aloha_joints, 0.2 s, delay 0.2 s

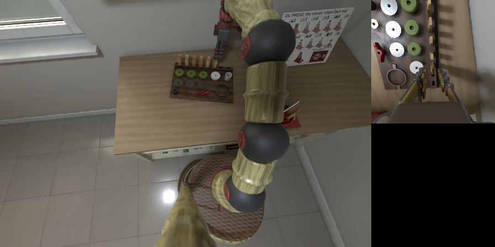R joints -14 37 15 60 0 68 -83, 752 180 133, 0 0 -100, 99 12 0, 28. Torso joints 174. Base. Camera 34 207 778, 35 8 -93, 23 -97 0
[-0.243, 0.647, 0.255, 1.047, 0.002, 1.182, -1.451, 0.21, 0.174, 0.000, 0.000, 0.000]

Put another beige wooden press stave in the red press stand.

[-0.242, 0.656, 0.276, 1.060, 0.002, 1.139, -1.453, 0.21, 0.174, 0.000, 0.000, 0.000]
